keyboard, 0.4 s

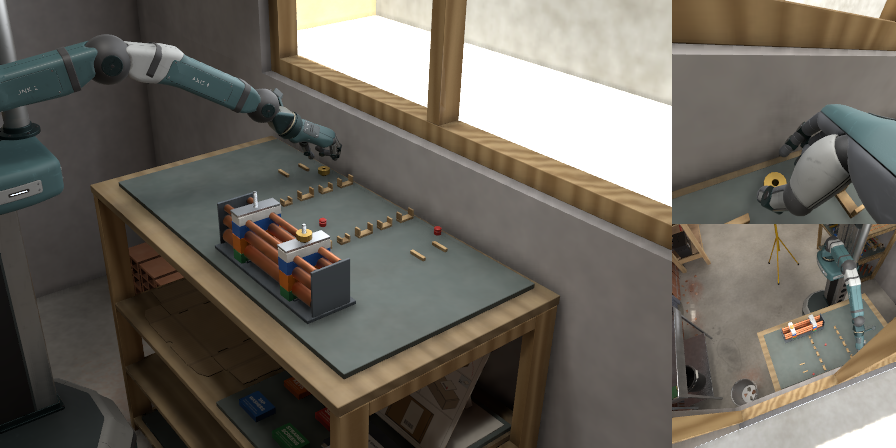R -37 790 1821, 8 85 52, 99 0 -16, 26, tips 15 18 124, 16 76 125, 6 43 75. Base. Camera 853, 0 47 88, 100 1 0

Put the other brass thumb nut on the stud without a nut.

> d3 f34 s1 x1
